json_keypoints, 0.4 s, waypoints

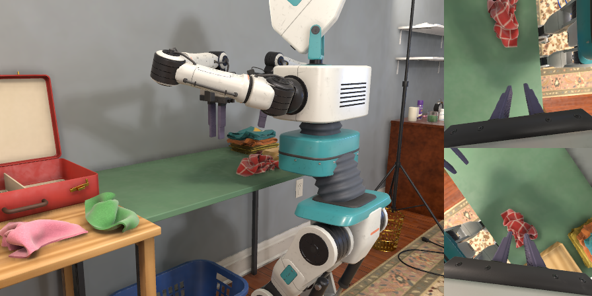R 363 -90 194, 11 14 -98, 70 -72 -2, 32. L 354 173 185, 3 -3 -100, -100 1 -3, 32. Base. Camera -621 1139 421, 69 -70 -20, -71 -70 0
{"right": {"points": [349.3, -106.7, 312.1, 344.9, -71.6, 194.5, 381.2, -108.9, 193.5]}, "left": {"points": [350.5, 176.8, 304.4, 328.1, 173.4, 183.7, 380.3, 172.8, 185.3]}, "base": [0.0, 0.0, 0.000]}

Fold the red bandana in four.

{"right": {"points": [325.0, -143.4, 294.6, 324.2, -110.4, 176.4, 349.5, -155.9, 175.0]}, "left": {"points": [352.0, 127.5, 282.9, 332.7, 112.6, 162.8, 376.7, 134.5, 163.1]}}
